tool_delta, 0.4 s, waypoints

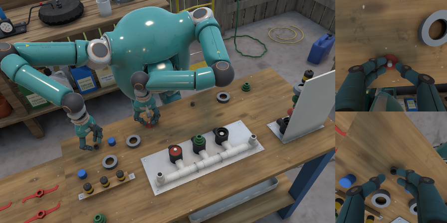R -374 830 612, 0 100 -1, 39 1 92, 24, tips 0 -21 145, 12 20 147, -12 20 147. L -159 849 731, -1 100 1, -97 -1 -25, 19, tips 0 18 145, 12 -18 146, -12 -18 146. Base. Camera 1725, -6 73 68, 100 9 0

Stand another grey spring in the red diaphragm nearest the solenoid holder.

R500500500500500500499t500500500i500500500m500501500 L501500506500500500490t500493498i500507499m500507499 B500500500
